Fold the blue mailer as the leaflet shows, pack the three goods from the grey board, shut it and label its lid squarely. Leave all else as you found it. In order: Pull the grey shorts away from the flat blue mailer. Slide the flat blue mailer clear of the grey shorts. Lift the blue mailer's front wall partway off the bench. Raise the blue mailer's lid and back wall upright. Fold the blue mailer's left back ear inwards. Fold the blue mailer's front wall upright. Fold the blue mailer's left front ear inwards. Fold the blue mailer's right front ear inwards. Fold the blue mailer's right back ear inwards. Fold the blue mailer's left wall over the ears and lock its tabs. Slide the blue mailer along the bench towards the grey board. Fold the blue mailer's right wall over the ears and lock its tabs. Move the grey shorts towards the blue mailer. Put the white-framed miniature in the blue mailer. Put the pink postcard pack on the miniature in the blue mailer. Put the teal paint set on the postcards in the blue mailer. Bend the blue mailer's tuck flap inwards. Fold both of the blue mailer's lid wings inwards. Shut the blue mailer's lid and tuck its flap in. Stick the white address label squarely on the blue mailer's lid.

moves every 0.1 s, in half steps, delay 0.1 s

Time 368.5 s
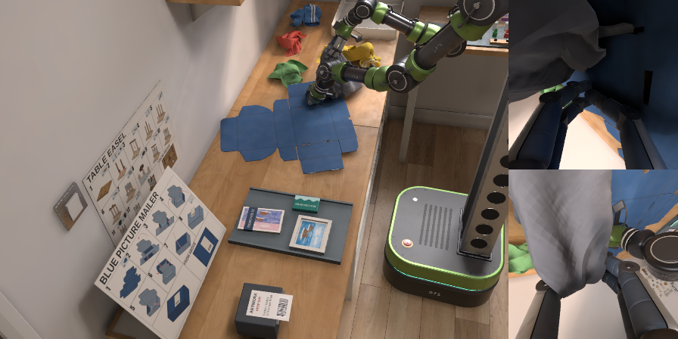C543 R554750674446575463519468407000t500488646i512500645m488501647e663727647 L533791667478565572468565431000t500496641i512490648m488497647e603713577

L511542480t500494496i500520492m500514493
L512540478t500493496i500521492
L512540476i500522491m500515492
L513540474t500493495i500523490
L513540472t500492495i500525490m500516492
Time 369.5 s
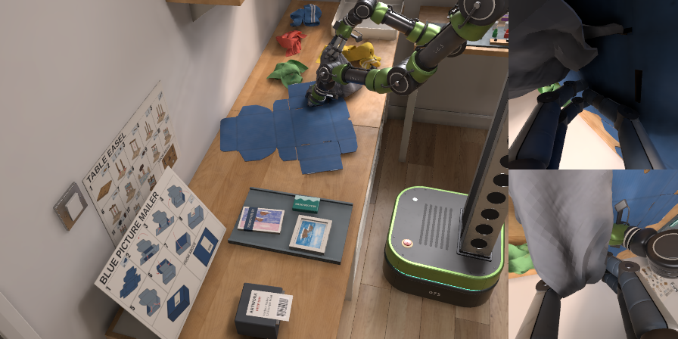C543 R554750674446575463519468407000t500488646i512500645m488501647e663727647 L532792665478566572468565431000t500493640i512484650m488496647e604715576

L513538481
L514540485
L513540489
L515542491
L518542492
L523542491
L527542490
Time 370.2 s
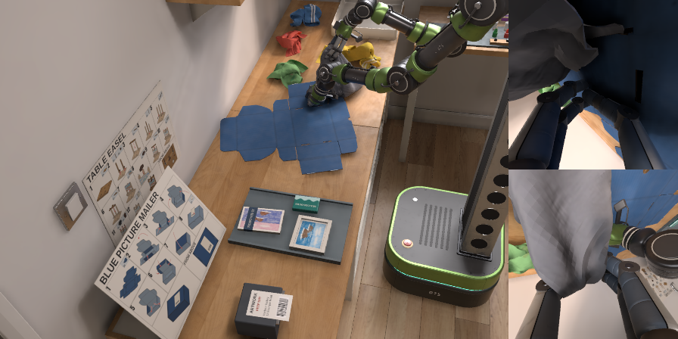C543 R554750673446575463519468407000t500488646i512500645m488501647e663727647 L533792665478566572468565431000t500493640i512485650m488497647e604714577

L532542489
L535542490
L540542489
L540542489
L538544489
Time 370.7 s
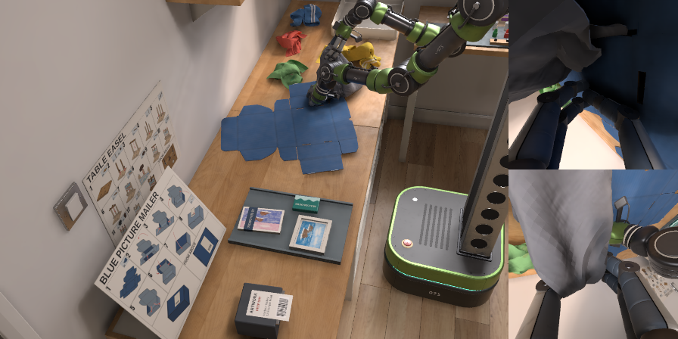C543 R553750673446575463519468407000t500488646i512500645m488501647e663727647 L534792665478566572468565431000t500493640i512486649m488497647e605715576

L532544489
hold
hold
R524502496500504498500 L521540491
R550506490503508497500 L518538492
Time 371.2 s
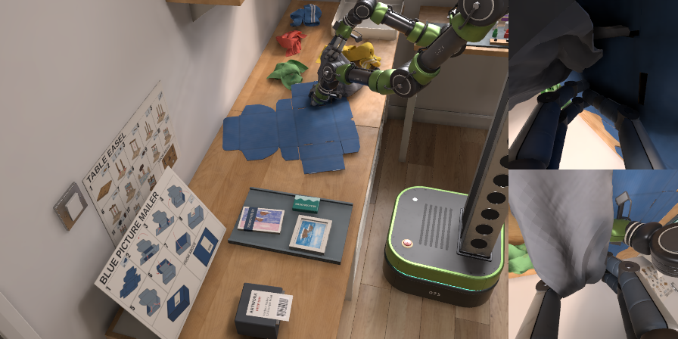C543 R553750673446575463519468407000t500488646i512500645m488501647e663727647 L536792665478565572468565431000t500493640i512486649m488497647e607716575

R572508483503510495500 L516536496
R579510480505510495500 L513532497
R577514482503510495500 L509530498t500490493i500528488m500519490
R572522483504508493500 L506528499
R568530484504506491500
